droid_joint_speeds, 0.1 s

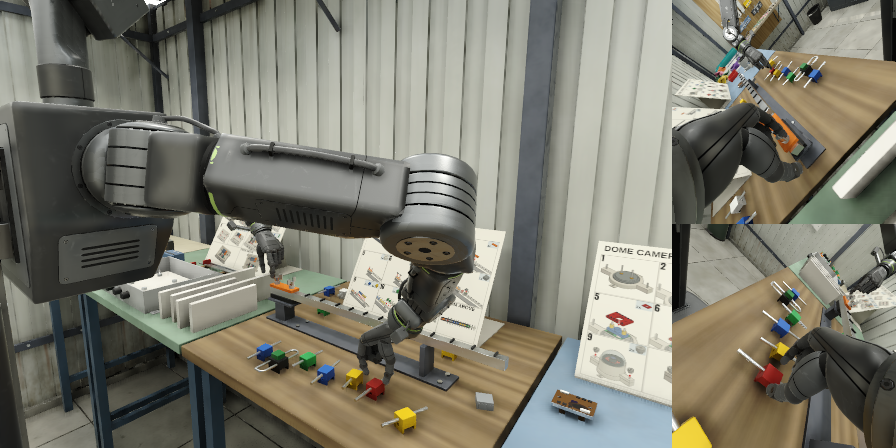R joints 81 62 -119 92 -48 41 90, 432 -268 46, 0 0 -100, 0 100 0, 20, tips 13 17 105, 13 62 105, 6 36 62, -8 34 55, -18 33 50. L joints 83 39 -105 64 134 -66 -91, 555 200 129, 0 0 -100, 18 98 0, 25, tips 12 -14 104, 13 -66 106, 6 -36 62, -8 -34 55, -18 -33 50. Torso joints 831. Base. Camera -132 -663 454, 74 65 -17, 66 -75 -1

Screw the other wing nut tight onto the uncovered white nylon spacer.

[-0.02, -0.03, 0.00, -0.02, 0.01, -0.01, -0.01, 0.75, 0.000, 0.000, 0.000, 0.000, 0.000, 0.000, 0.000, 0.000, 0.000, 0.000, 0.000, 0.000, 0.000, 0.000, 0.000, 0.00, 0.00, 0.00, 0.00, 0.00, 0.00, 0.00, 0.88, 0.000, 0.000, 0.000, 0.000, 0.000, 0.000, 0.000, 0.000, 0.000, 0.000, 0.000, 0.000, 0.000, 0.000, 0.000, 0.000, 0.000, 0.000, 0.00]
